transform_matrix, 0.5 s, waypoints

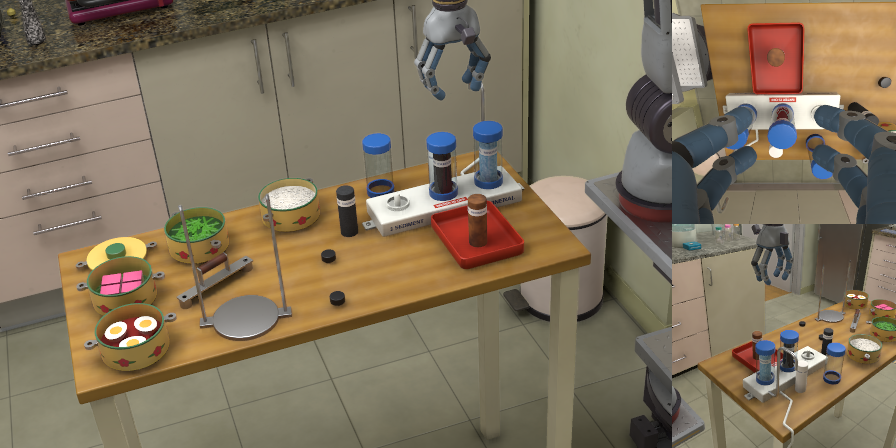R 712 -51 1170, -1 1 -100, 100 2 -1, 49, tips 19 -32 147, 18 32 147, -18 32 147, -18 -32 147. Camera 1319 1484 2006, -19 -81 -56, -95 29 -10
matrix: -0.015 1.000 -0.006 0.712 1.000 0.015 0.008 -0.051 0.008 -0.006 -1.000 1.170; gripper: 0.049; thumb: 0.019 -0.032 0.147; index: 0.018 0.032 0.147; middle: -0.018 0.032 0.147; ring: -0.018 -0.032 0.147

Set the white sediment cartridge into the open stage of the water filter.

matrix: 0.089 0.996 0.001 0.712 0.996 -0.089 0.002 -0.063 0.002 0.001 -1.000 1.171; thumb: 0.019 -0.033 0.147
